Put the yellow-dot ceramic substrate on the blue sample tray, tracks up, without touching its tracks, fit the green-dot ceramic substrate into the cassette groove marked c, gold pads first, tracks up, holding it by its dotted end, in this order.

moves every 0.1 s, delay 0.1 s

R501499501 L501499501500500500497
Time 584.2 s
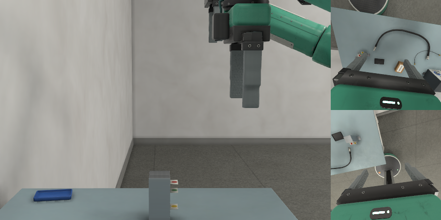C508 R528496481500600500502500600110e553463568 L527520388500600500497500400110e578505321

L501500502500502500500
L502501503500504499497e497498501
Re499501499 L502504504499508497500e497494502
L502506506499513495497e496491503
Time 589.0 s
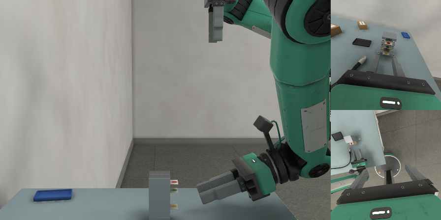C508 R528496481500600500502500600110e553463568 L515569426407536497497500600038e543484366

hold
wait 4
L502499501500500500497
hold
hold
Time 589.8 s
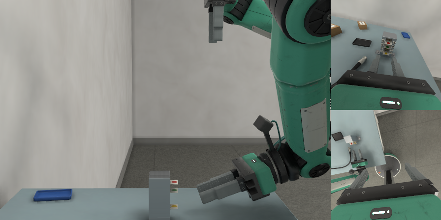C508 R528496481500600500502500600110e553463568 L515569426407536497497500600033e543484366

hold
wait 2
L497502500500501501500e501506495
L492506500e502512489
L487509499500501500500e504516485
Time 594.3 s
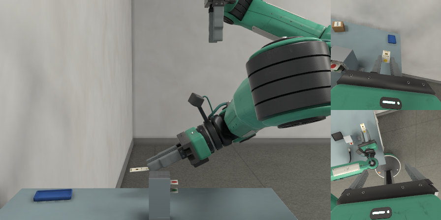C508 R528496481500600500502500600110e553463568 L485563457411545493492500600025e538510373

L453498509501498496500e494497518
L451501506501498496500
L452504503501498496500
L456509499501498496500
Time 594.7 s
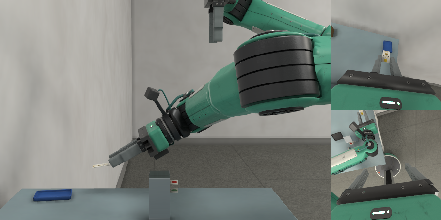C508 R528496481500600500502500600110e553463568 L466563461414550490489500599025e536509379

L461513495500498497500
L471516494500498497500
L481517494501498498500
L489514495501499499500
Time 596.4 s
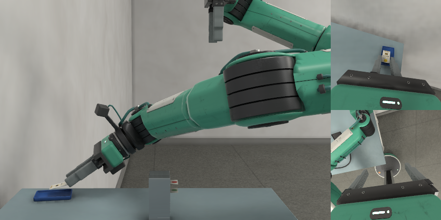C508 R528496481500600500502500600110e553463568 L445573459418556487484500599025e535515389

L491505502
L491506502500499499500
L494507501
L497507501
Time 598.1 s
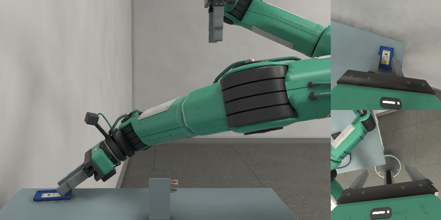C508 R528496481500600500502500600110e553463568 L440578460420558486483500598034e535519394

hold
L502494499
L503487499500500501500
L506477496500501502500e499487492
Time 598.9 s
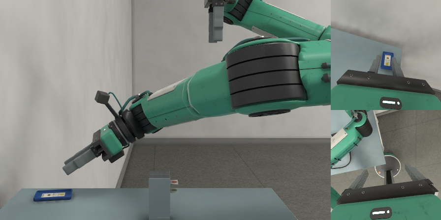C508 R528496481500600500502500600110e553463568 L446563456416554488485500599034e535511385

L537468481500502505500
L540474480500502505500
L543480480499502505500
L545485481499502504500e513491470
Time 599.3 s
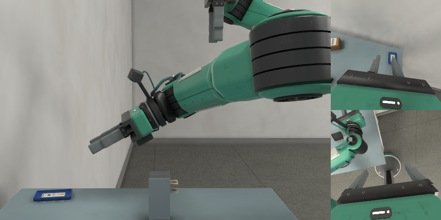C508 R528496481500600500502500600110e553463568 L462551448412547490489500599034e540503369

L546489481499502504500e514493471
L547494480499502504500e515499472
L547499480499502504500e515503474
L546502481500502504500e515504475
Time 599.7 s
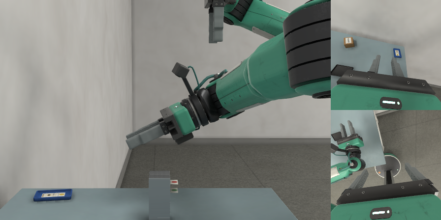C508 R528496481500600500502500600110e553464568 L483547439409541493493500600034e546501355

L548508481500502504500e515509477
L546515482499502504500e513514481
Re499502499 L543521483499501504500e512518484
L536526486500501504500e510522487
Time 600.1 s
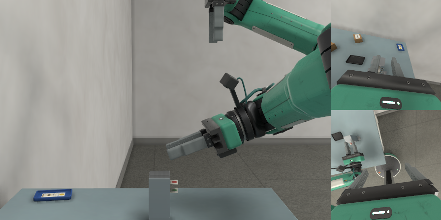C508 R528496481500600500502500600110e553463568 L505553430406535496496500600034e554506343

L528529489500502504500e508522492
L515529492499501503500e504519497
L504525495499501502500
L497516498500501501500
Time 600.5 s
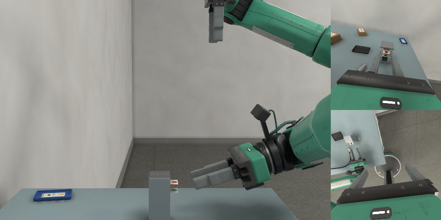C508 R528496481500600500502500600110e553464568 L512563426405531498498500600034e557513341

L495508499
L496502500
hold
L501499501
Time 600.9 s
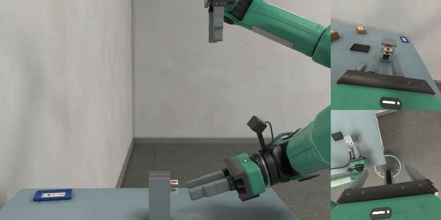C508 R528496481500600500502500600110e553463568 L510567426405530499499500600034e557515341

L501499501500500501500
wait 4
L501499501
hold
L501499501
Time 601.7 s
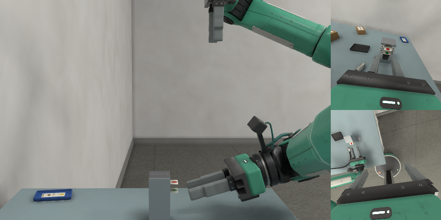C508 R528496481500600500502500600110e553463568 L510567426404529499499500600034e557516341

hold
L501499501
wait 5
L497500501
L493500501
L490500501
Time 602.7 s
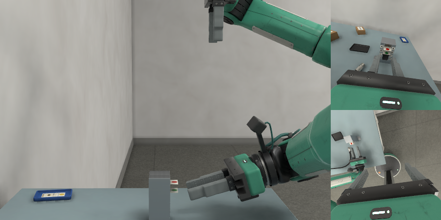C508 R528496481500600500502500600110e553463568 L509567426404529499499500600034e557516341

L489500501
L490500501
L493499500
L495498500
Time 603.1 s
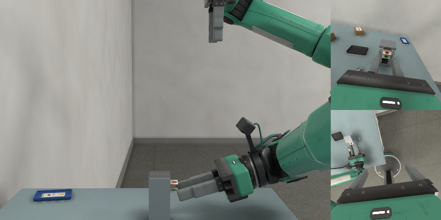C508 R528496481500600500502500600110e553463568 L504568427404529499499500600034e556515342

L497498500
L499499501
hold
hold
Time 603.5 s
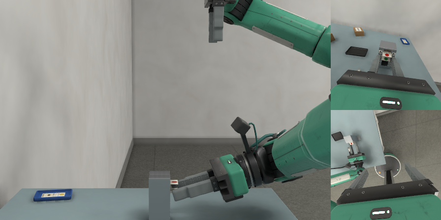C508 R528496481500600500502500600110e553463568 L503568427404530499499500600034e556515342

L501499500500500500497
hold
L501499500500500500497
hold
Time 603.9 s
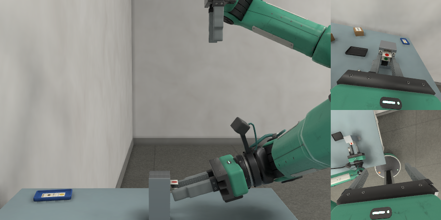C508 R528496481500600500502500600110e553463568 L503568427405530499499500600028e556515342

L501499501500500500497
hold
L501499501500500500497
hold
L501499500500500500497
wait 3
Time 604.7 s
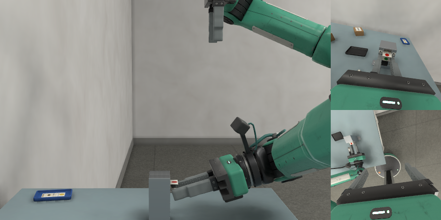C508 R528496481500600500502500600110e553463568 L503568426405530499499500600025e556515341

L505499501
L510499501
L514499501e499500501
L516499501
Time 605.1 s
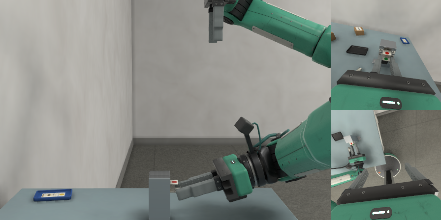C508 R528496481500600500502500600110e553463568 L505568427405530499499500600025e557515341

L516499501
L515499501
L513500500
L510501500
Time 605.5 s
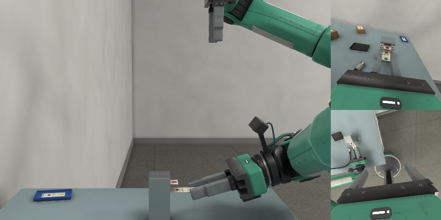C508 R528496481500600500502500600110e553463568 L512568427405530499499500600025e557516341

L507503501
L505506501
L501507500
L499506500
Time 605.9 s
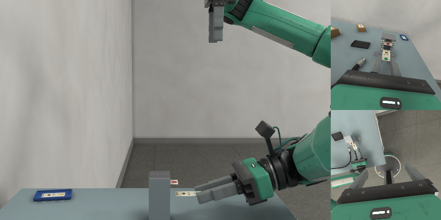C508 R528496481500600500502500600110e553463568 L514570427405530499499500600025e557519342

L498504501
L497502501
hold
hold
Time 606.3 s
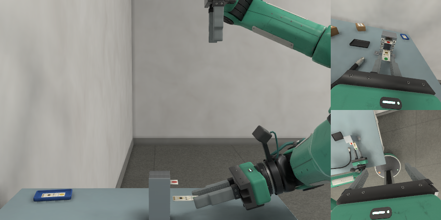C508 R528496481500600500502500600110e553463568 L513572427405530499499500600025e557519342

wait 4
L500499500
L499499500
L498499500
L497499500
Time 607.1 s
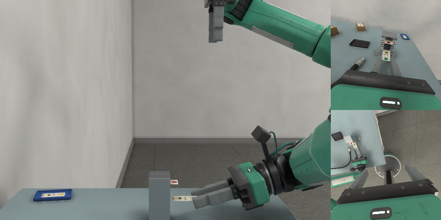C508 R528496481500600500502500600110e553463568 L512572427405530499499500600025e557519342

L497499501
L497499501
hold
L500499500
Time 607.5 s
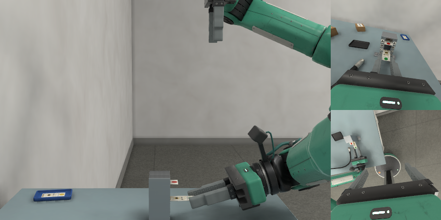C508 R528496481500600500502500600110e553463568 L510572427405530499499500600025e557519342

hold
hold
L497499500
L494499500e498496502
L491499500e498496502
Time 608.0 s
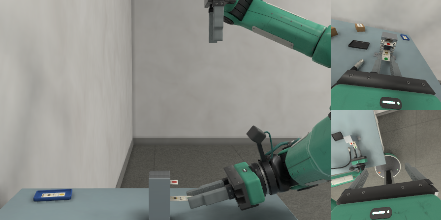C508 R528496481500600500502500600110e553463568 L510572427405530499499500600025e557518342

L489499500e498496502
L489499500
L490499500
L493499500
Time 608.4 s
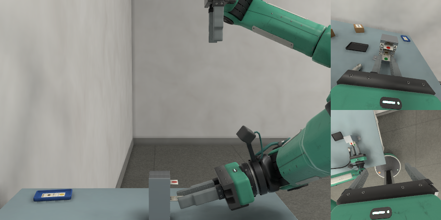C508 R528496481500600500502500600110e553463568 L504572426405530499499500600025e556516342

L496499500
hold
hold
hold
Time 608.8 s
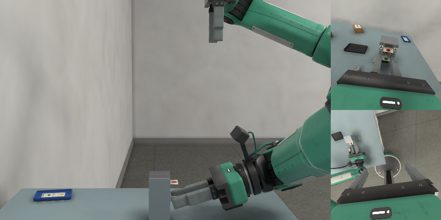C508 R529496481500600500502500600110e553463568 L503572426405530499499500600025e556516342

L500499500500500501509
hold
L500499501
hold
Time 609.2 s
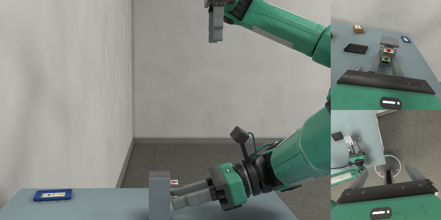C508 R528496481500600500502500600110e553463568 L502572426404529499499500600034e556516343

L504499501
L508499501
L513498500
L518497500
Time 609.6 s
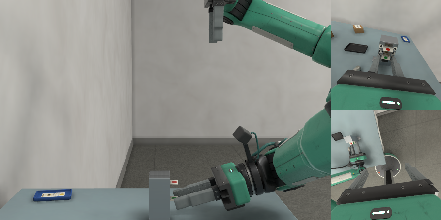C508 R528496481500600500502500600110e553463568 L504572427404529499499500600034e556517342

L522491501500500500537
L524482501
L522473501e500487497
L518468501
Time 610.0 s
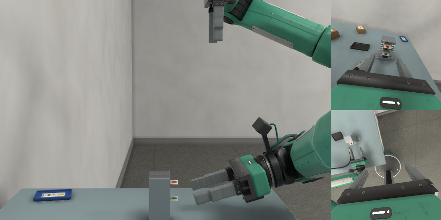C508 R528496481500600500502500600110e553463568 L514566427404530499499499600071e557517341

L514469501
L511475501
L507481501
L505487501
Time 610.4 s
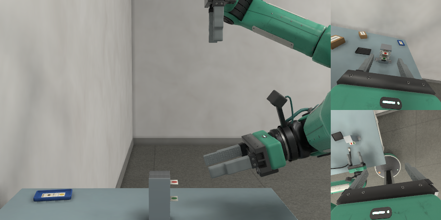C508 R528496481500600500502500600110e553463568 L519554427404529499499500600071e557511340

L503492500
hold
hold
hold
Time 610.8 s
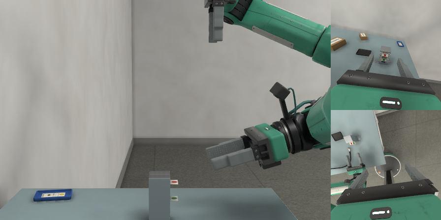C508 R528496481500600500502500600110e553463568 L520552427404529499499500600071e558509339

hold
hold
hold
hold
